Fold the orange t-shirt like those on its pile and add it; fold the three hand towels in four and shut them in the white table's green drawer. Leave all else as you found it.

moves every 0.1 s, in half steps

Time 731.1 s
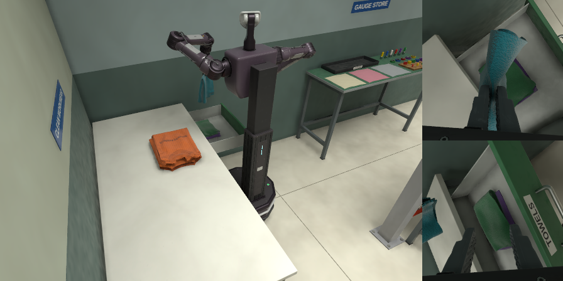C537 R557745735426567509566574491040e668653716 L483698727492598518594514469008e444613657

hold
hold
hold
hold
hold
hold
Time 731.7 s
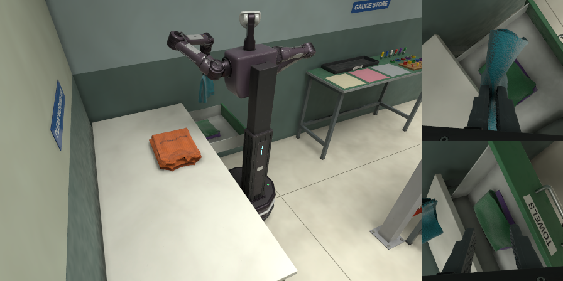C537 R557745735426567509566574491040e668653716 L483698727492598518594514469008e444613657

hold
hold
hold
hold
L502504486498506501500
L502510472496512500500
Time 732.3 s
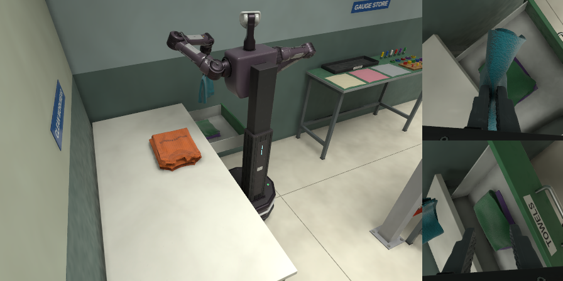C537 R557745735426567509566574491040e668653716 L483699725492598518593513466008e444613657

L505516460496520500500
L506520451494526501500
L508526446491526500500
L508530446491526500500
L508532447491528500500
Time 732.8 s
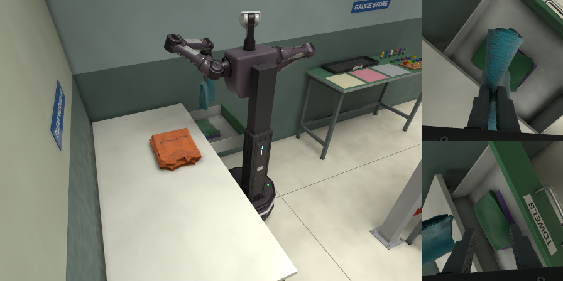C537 R557745734426567509566574491040e668653716 L485705714495599513584511447008e440616652

L508532447491528500500
L509534445491526500500
L509536445491526500500e492510493
L511540444490526498497e494510496
L512544441489524494500
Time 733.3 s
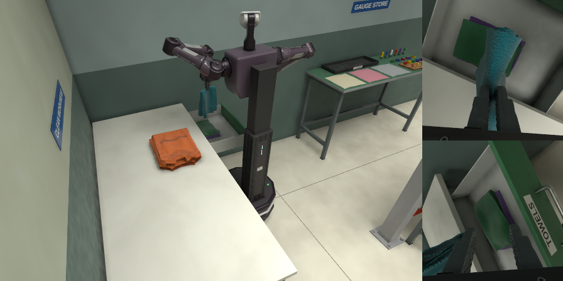C537 R557745734426567509566574491040e668653716 L488715699498600505568505427008e438619650

L512548441488522493500
L511550444488522493500
L513552443486522493500
L512552446486520493500
L513552448488520493500
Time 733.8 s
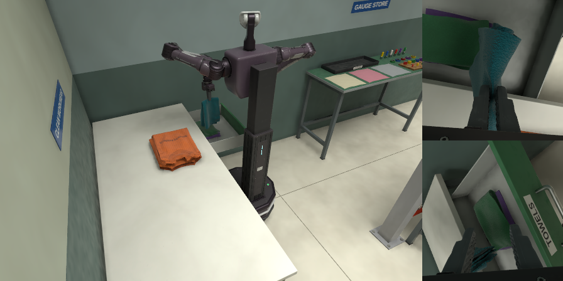C537 R557745735426567509566574491040e668653716 L491731683505599490550489414007e435627651

L512552450490518493500e490548507
L509542458491514495500e493544508
L506530471494512496500
L504516485
hold
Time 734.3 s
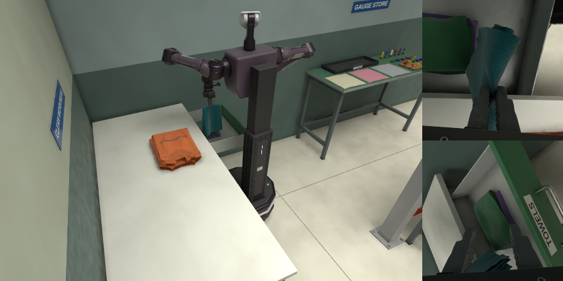C537 R557745735426567509566574491040e668653716 L493740675507599484541483410007e434636653

hold
hold
hold
L502508490497500499500e498518501
L505522482e496536500
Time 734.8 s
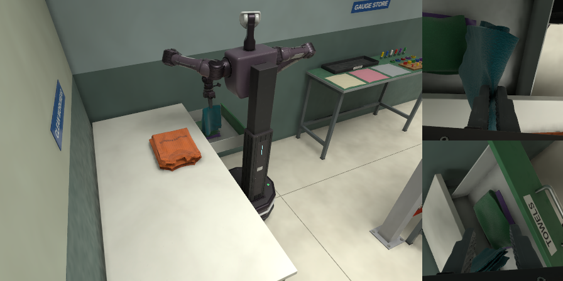C537 R557745734426567509566574491040e668653716 L494741674507598483541482411007e433637653

L504538480495502498500e496538506
L503550483494502496500
L499550498495500498500
L492544515495500498500e507532519
Re500502504 L485532534495500498500e504532514
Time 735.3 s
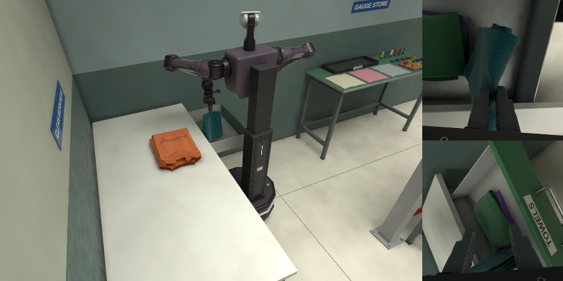C537 R557745735426567509566574491040e668653716 L493754675509597478541476412007e434647656

L479520545e507522514
L477516550497500499500e511510524
L477518550e514506529
L479522550499502498500
L479526545497500499500
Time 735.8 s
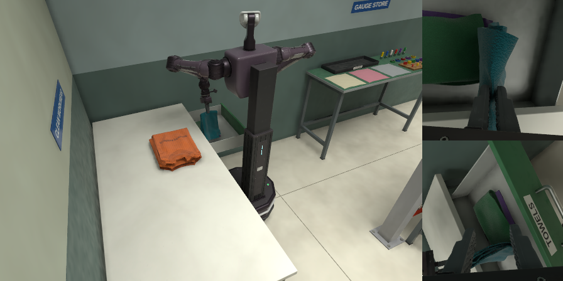C537 R557745735426567509566574491040e668653716 L487760689510596475540473412007e437651662

L480532542497500499500
L482534542497500499500
L482534542497500499500
L482534542497500499500
L480532542
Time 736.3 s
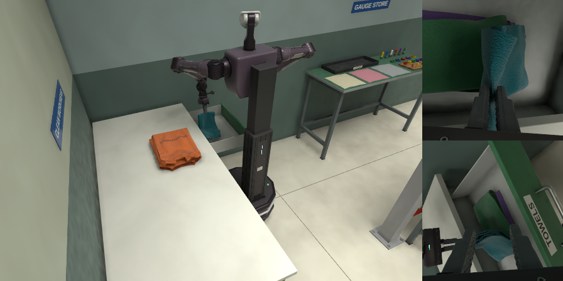C537 R557745735426567509566574491040e668653716 L482770701511595472540470413007e442656671

L479530545499500498500
L479528545
L479528545
L481530544500502500500
L480532542
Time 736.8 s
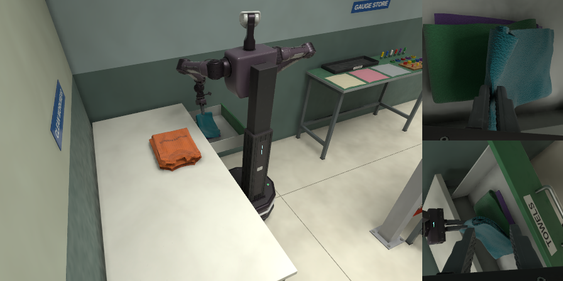C537 R557745735426567509566574491040e668653716 L477778714512595471539469413007e451662680

L481534540500500500500
L483538539
L483542534500500500500
L486544531e562554524
L490538520
